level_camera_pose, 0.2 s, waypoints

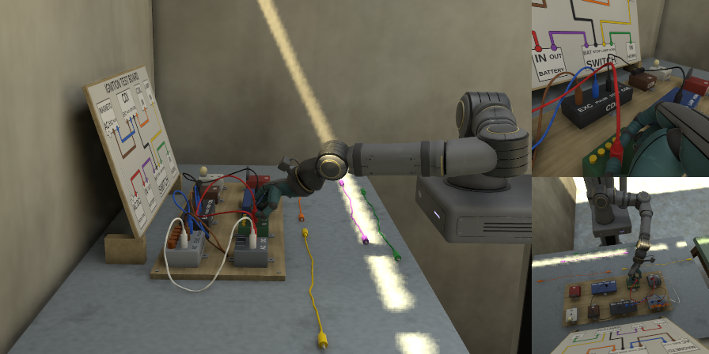R -21 407 1212, -60 78 -20, -34 -1 94, 7, tips 14 25 91, 16 51 92, 6 38 53. Base. Camera 470, 0 26 97, 100 -1 0
R495602553440578480466499594007t500500500i500500500m500500500 B500500500

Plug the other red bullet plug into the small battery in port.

R495600553456588482457497590011t500498500i499505500m500499505
